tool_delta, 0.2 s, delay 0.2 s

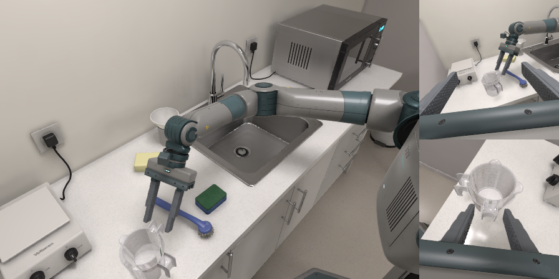R -140 669 427, -26 81 -53, -90 0 44, 58. L 41 423 101, -55 22 80, 83 6 56, 128. Camera 1703, 0 66 75, 100 0 0

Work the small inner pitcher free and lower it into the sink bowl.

R500500502500500500466 L500500500
